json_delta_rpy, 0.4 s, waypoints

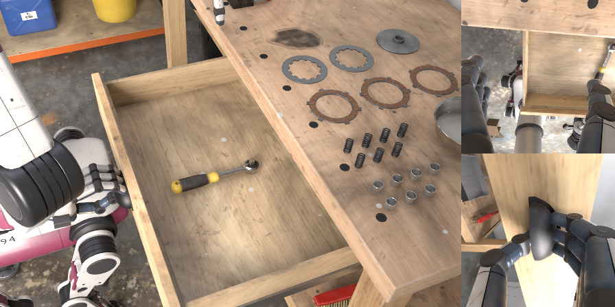R 242 -269 40, 99 0 -12, 12 0 99, 15, tips 0 -10 145, 23 23 145, 0 23 145, -23 23 145. L 532 -12 273, 0 0 -100, 0 -100 0, 126, tips 0 76 145, 23 -74 147, 0 -74 147, -23 -74 147. Camera 199 -941 844, 27 63 -73, 93 -37 3

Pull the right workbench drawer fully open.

{"right": {"position": {"x": -13.0, "y": 0.2, "z": 0.9}, "rotation": {"roll": 0.0, "pitch": 0.6, "yaw": 0.2}, "grip": 0.00, "thumb": {"thumb_x": 0.0, "thumb_y": 16.7, "thumb_z": -8.5}, "index": {"index_x": 0.0, "index_y": -3.8, "index_z": -0.5}, "middle": {"middle_x": 0.0, "middle_y": -3.2, "middle_z": -0.6}, "ring": {"ring_x": 0.0, "ring_y": -3.2, "ring_z": -0.6}}, "left": {"position": {"x": -0.8, "y": 0.1, "z": 0.6}}}
